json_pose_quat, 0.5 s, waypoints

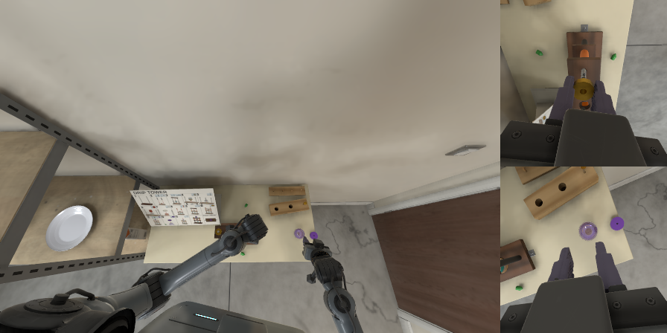R 267 -250 268, 42 0 -91, 0 -100 0, 33. L 260 6 309, 1 0 -100, -100 0 -1, 27. Base. Head 11 66. Camera 218 11 1083, 40 8 -91, 19 -98 0
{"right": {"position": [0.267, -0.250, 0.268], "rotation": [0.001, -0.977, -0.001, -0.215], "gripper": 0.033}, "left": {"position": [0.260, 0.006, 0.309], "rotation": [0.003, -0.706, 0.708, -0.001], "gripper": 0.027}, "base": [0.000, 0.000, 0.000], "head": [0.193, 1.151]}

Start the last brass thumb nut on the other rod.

{"left": {"position": [0.259, 0.005, 0.300], "rotation": [0.002, -0.707, 0.707, 0.002], "gripper": 0.000}, "head": [0.191, 1.150]}
